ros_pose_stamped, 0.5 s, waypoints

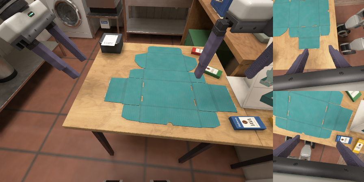R 389 -236 232, 0 0 -100, 0 -100 0, 128. L 449 184 207, 0 -47 -88, -100 0 0, 70. Base. Head 0 52. Camera 145 0 461, 62 0 -78, 0 -100 0
right_pose: {position: {x: 0.3894, y: -0.2361, z: 0.2320}, orientation: {x: -1.000, y: 0.001, z: -0.001, w: 0.002}}
right_gripper: {position: 0.1280}
left_pose: {position: {x: 0.4494, y: 0.1841, z: 0.2067}, orientation: {x: 0.685, y: -0.686, z: 0.173, w: 0.173}}
left_gripper: {position: 0.0704}
base: {forward: 0.0000, left: 0.0000, turn_left: 0.000}
head: {pan: 0.001, tilt: 0.902}

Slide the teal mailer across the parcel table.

right_pose: {position: {x: 0.3896, y: -0.2360, z: 0.2319}, orientation: {x: -1.000, y: 0.001, z: -0.001, w: 0.002}}
left_pose: {position: {x: 0.4496, y: 0.1842, z: 0.2066}, orientation: {x: 0.685, y: -0.686, z: 0.173, w: 0.173}}
base: {forward: -0.0189, left: 0.0002, turn_left: -0.031}
head: {pan: 0.000, tilt: 0.901}
